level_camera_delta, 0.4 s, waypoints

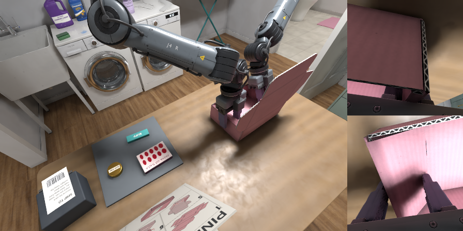R 168 507 393, 10 99 -13, 85 -2 53, 58. L 340 536 511, 26 88 -40, 84 0 54, 13. Base. Camera 1418, -7 76 65, 100 9 0

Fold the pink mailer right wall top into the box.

R490520501466501482482 L498506500498500498487 B500500500
